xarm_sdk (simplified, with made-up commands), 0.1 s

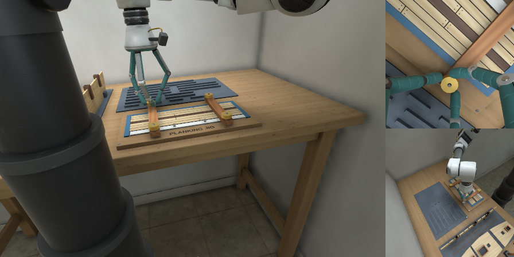R 342 -38 862, 0 0 -100, -44 90 0, 24, tips 0 -19 199, 16 -3 198, -11 16 199. Base. Camera -201 -196 1070, 87 6 -49, 4 -100 -6
arm.set_servo_cartesian([342.0, -38.2, 862.0, -179.9, -0.3, -153.6])
arm.set_gripper_position(115)
arm.move_thumb(0.0, -18.8, 198.8)
arm.move_index(16.1, -3.4, 198.0)
arm.move_middle(-10.8, 16.2, 199.0)
base.move(0.0, 0.0, 0.0)

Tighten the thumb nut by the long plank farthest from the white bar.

arm.set_servo_cartesian([342.5, -37.9, 862.4, -179.9, -0.2, -153.6])
arm.set_gripper_position(180)
arm.move_thumb(0.0, -25.7, 198.9)
arm.move_index(24.6, 8.6, 198.0)
arm.move_middle(-19.8, 15.1, 199.0)
base.move(0.0, -0.2, 0.0)
